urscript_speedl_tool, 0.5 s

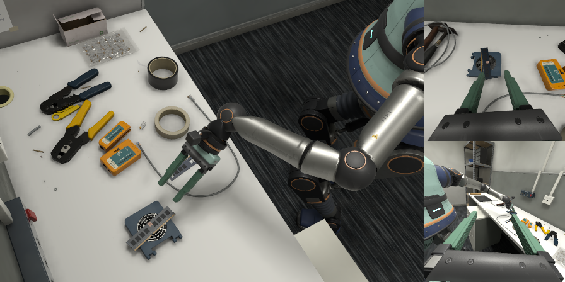R 272 701 1069, -5 7 -100, -100 -4 5, 80. L 0 940 455, -56 65 -50, -67 -1 74, 45. Camera 1016, 9 84 53, 99 -11 0

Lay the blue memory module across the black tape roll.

speedl(in_tool([0.000, 0.000, 0.000, 0.00, 0.00, 0.00]), a=5) # right
rq_move(0) # right
speedl(in_tool([-0.142, 0.078, -0.124, -0.01, 0.03, 0.02]), a=5) # left
rq_move(112) # left
